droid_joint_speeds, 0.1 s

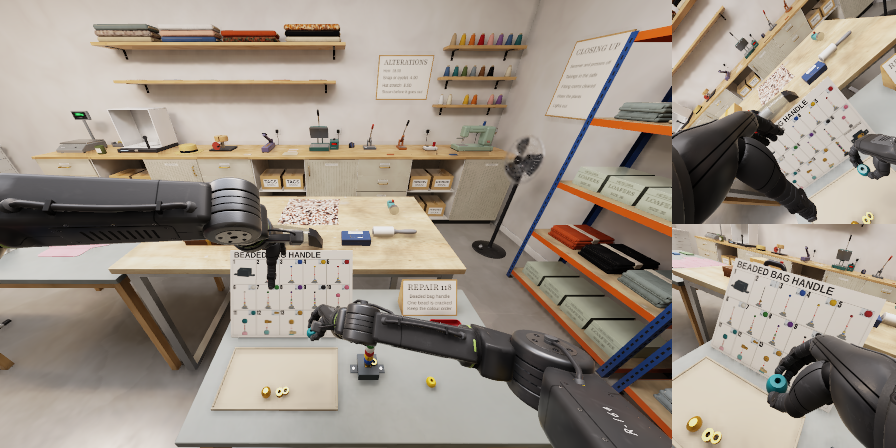R joints 60 29 -84 104 32 -52 90, 508 50 194, -6 50 -87, 99 11 -1, 20, tips 13 24 104, 20 57 105, 6 56 105, -8 35 48, -18 34 43. L joints 127 40 -113 118 78 -70 80, 502 113 424, 0 0 -100, -100 0 0, 81, tips 13 10 103, 18 -89 104, 3 -90 105, -11 -90 102, -24 -88 86. Torso joints 820. Base. Camera 145 -2 735, 86 -2 -51, -2 -100 0

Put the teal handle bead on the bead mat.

[-0.26, -0.52, -0.14, -0.79, -0.28, 0.43, -0.04, 0.94, 0.000, 0.000, 0.000, 0.000, 0.000, 0.000, 0.000, 0.000, 0.000, 0.000, 0.000, 0.000, 0.000, 0.000, 0.000, 0.01, 0.00, 0.01, -0.01, 0.02, -0.01, -0.01, 0.00, 0.000, 0.000, 0.000, 0.000, 0.000, 0.000, 0.000, 0.000, 0.000, 0.000, 0.000, 0.000, 0.000, 0.000, 0.000, -0.006, 0.000, 0.000, 0.00]
